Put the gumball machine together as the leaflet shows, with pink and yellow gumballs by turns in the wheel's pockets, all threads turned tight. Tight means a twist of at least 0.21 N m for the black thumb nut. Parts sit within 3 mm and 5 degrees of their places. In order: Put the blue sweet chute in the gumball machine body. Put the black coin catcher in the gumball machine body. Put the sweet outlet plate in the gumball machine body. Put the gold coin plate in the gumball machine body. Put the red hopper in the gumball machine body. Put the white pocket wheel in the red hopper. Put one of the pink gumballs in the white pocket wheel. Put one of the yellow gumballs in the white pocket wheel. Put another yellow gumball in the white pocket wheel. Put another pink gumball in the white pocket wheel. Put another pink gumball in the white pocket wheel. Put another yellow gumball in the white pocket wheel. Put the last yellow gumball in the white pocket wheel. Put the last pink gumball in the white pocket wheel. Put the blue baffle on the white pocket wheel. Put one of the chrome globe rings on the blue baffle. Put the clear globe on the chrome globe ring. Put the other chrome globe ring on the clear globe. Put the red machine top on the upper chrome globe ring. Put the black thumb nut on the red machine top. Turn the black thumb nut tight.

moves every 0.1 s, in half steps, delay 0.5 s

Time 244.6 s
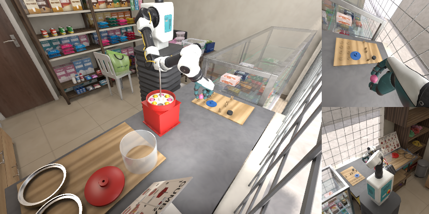C538 R549607406496599510599503513021t516527624i524562626m507563625r490541564l479539557e489581460

hold
hold
R474484496498498500500
R445470486498496502500
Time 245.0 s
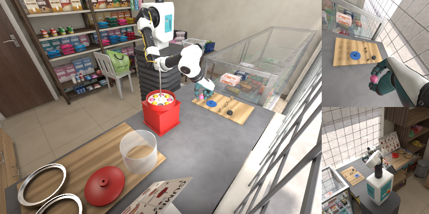C538 R550607406496599510599503513021t516527624i524562626m507563625r490541564l479539557e489581460

R419458478498496504500
R408454475498494504500
R404450474498494502500
R402454474498494502500
R400468474500496500500
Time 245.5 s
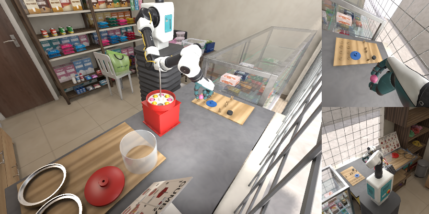C538 R549606406496599510599503513021t516527624i524562626m507563625r490541564l479539557e488580460

R396482472500496498500
R394494472502498494500
R396500472502498494500
R408502477502498494500
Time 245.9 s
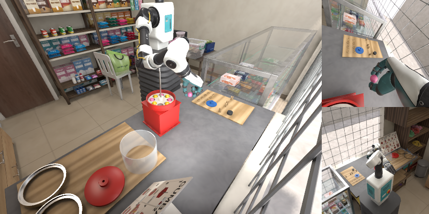C538 R531598400493599508598505517021t516527624i524562626m507563625r490541564l479539557e474575455

R427500484500498494500
R458498493
hold
hold
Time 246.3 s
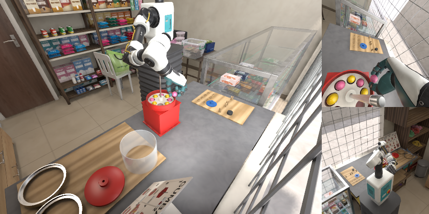C538 R511595394495600507598504520021t516527624i524562626m507563625r490541564l479539557e458568452

hold
hold
R500510504
R500524504502502500500
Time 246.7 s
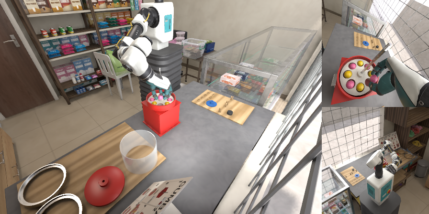C538 R496595390498600508598500521021t516527624i524562626m507563625r490541564l479539557e448562452

R500532504
R502526504t500502500
R502514504t500501500i500499500
Rt500499500i500501500m500501500
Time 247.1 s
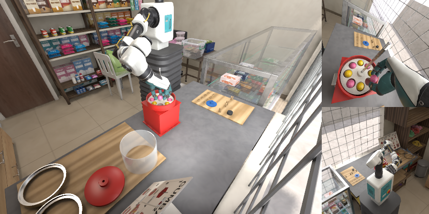C538 R497595390498600508598500521021t516527624i524562626m507563625r490541564l479539557e448562452

Rt500497500i500503500m500504500
Rt500497500i500503500
Ri500505500
Rt500501500i500504500r500500501l500500501
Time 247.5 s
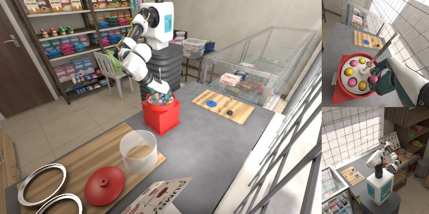C538 R496601390498600510598500520021t516527625i524562626m507563625r490541564l479539557e449564452

Rl500500502
Rr500500502
hold
Rr500499501
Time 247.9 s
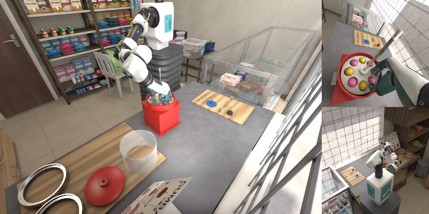C538 R497602390498600509598500520026t516524625i524564626m507567625r490541564l479539557e449564452

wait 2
R500484504
R500470504
R500464502
R502468504
R502478504
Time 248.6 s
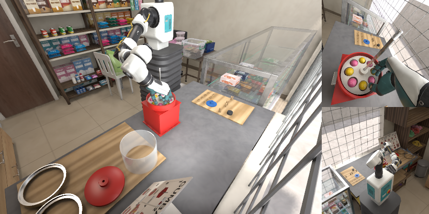C538 R497602390498600509598500520027t516525625i524568626m507567625r490540566l479539559e449564452

hold
hold
hold
Rt499499500i499502500
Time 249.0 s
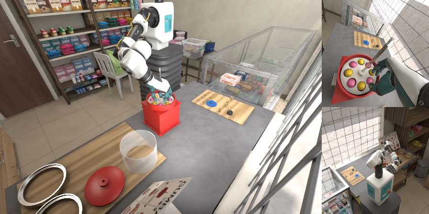C538 R497597390498600509598500520027t516525625i524568626m507567625r490540566l479539559e449563452

Rt499492502i498511502m499493496
Rt499478501i496524501m498481478
Rt500469499i494531498m499476460
Rt500471497i494525496m501486459
Ri495514497m501498476
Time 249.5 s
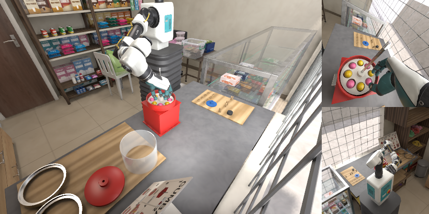C538 R497596390498600509598500520028t516525625i524569626m507567625r490540566l479539559e449562452

Rm500499491
Rm500500496
hold
R506496506t500512501i499494501
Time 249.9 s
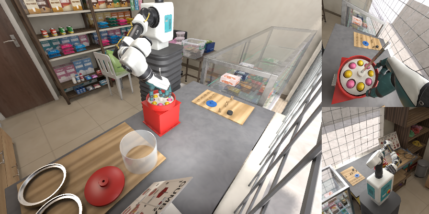C538 R497596390498600509598500520056t515500626i519597626m506544593r490540566l479539559e449562452

R533494515502504502500t500517502i499488501
R564490523504506504500t500516501i500489500
R592488533504510504500t500513500i500493499
R601488542506512504500t500512500i500492499
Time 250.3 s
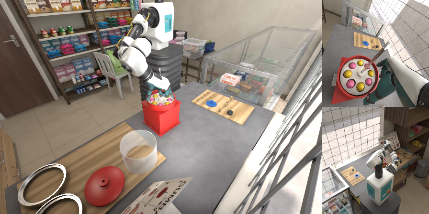C538 R497596390498600509598500520071t515488623i515604624m506543576r490540566l479539559e449562452

R602492550508514505500t500513500i500488500
R600498556512514505500t500511500i500488500
R594512559514514503500t500503500i500492500
R592528561516516499500i500499500m500500499r500500499
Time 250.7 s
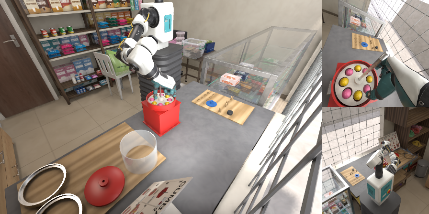C538 R505595393497599511599501517048t515505625i515591626m506544575r490540566l479539559e452564452

R586542557518518497500t500502500i500495500r500501500
R584550557518518495500
R580552554518516495500t500501500i500497500r500500499
R580554556518516495500t500502500i500498500m500500499l500500499
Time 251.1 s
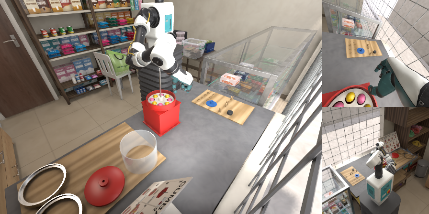C538 R525594402495598518600504508027t515519625i515578625m506544575r490540566l479539559e463572453

R580554556518518495500i500498500m501500500r500499500l501500500
R580554558518518495500m500500499r500500499l500500499
R578552558518518495500i500499500m500500501r500500501l500500501
R578554560518518495500
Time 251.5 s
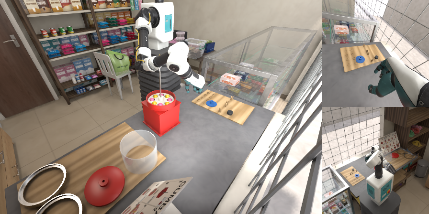C538 R542603414499595530600502497023t515520625i515574625m506544574r490541566l479539559e474581459

R576554558516520495500
R574552558516518495500
R564544551514516497500
R551532540510512497500
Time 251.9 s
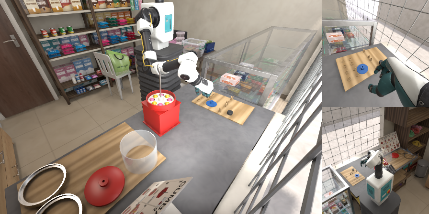C538 R558614425506590542599500485021t515521625i515572625m506544573r490540565l479539559e483589467

R528516522506508498500
R509504511
hold
hold
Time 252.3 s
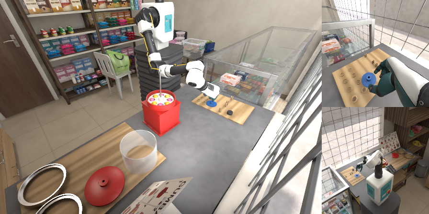C538 R573625436514584552596500473021t515522625i515572625m506544574r490540566l478539560e492596477

R500500502
R502514502
R502532502
R502538502
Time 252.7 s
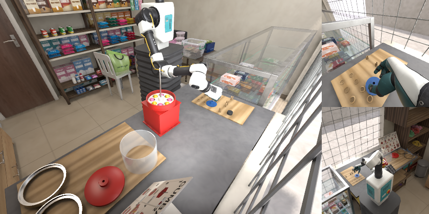C538 R579629440517582555595501469021t515522625i515572625m506544574r490540566l478539560e496597481

R500536502
R500532502
R500530502
R500518504
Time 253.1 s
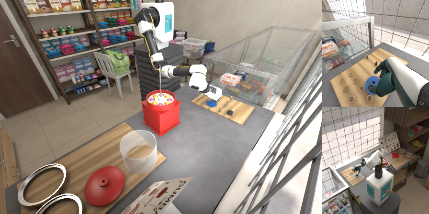C538 R579631440517582555595501469021t515522625i515572625m506544574r490540566l478539560e496597481

hold
hold
Rt500505500i500495500
hold
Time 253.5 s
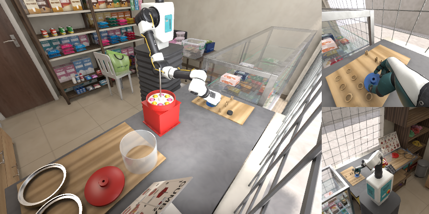C538 R579639440517582555595501469021t515522625i515572625m506544574r490540566l478539560e497598482

Rt500505500i500495500
Rt500505500i500495500
Rt500505500i500495500
Rt499505500i500494500
Rt499502500i500494500
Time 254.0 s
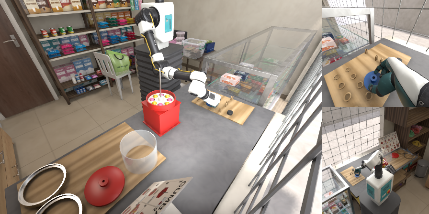C538 R579641440517582555595501469020t515523625i515571626m506544574r490540566l478539560e497598482

Rt500503499i500497499
R500498502t500508497i501493497m500500499r500500499l501500499
Rt501513496i502488496m500500497r500500497l501500497
Rt501514496i502487496
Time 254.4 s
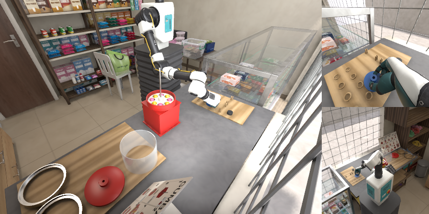C538 R579641440517582555595501469010t516529625i515565626m506544574r490540566l478539560e497598482

Rt500509498i501492498m500500497r500500497l501500497
Rt500506499i501495499m500500497r500500497l500500497
Rm500500497r500500497
Rm500500497l500501498
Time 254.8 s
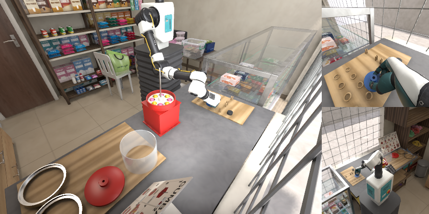C538 R579641440517582555595501469008t515530625i515563625m506544574r490540566l479539560e497598482

Rm500500497r500501498
R500484502
R500460502
R494434498r499501499
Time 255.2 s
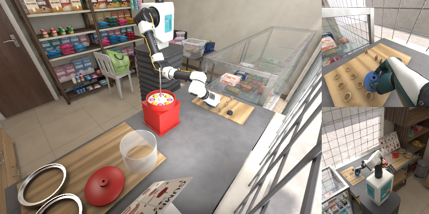C538 R579641440517582555595501469008t515530624i515562626m506544570r490540561l479539555e497598482

R481418492500498498500
R461414481500496498500
R442416467t501508498i501492498m500500499r500501499l500501499
R429416458500496500500t501509497i501491497m500501498r500501498
R423416456500496500500t501510497i501490497m500501498l500501498
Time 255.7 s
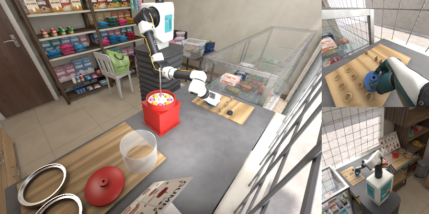C538 R579638440517582555595501469008t515530625i516563626m506544566r491541559l479540554e497598482

R423414456502496500500t501512496i501489496m500501498r500501498
R423414458502496500500t502513496i502488496
R423412458m500500499
R423414460t501510497i501490497
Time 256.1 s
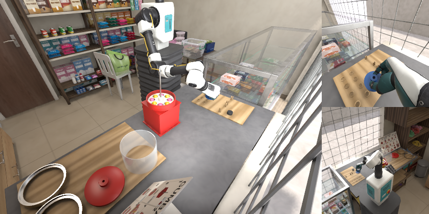C538 R572622436517582554595500470008t515530625i516563626m507544566r490541559l479541553e491596477

R421412462500498500500i501490497
R421414464
R421414464
R421414464
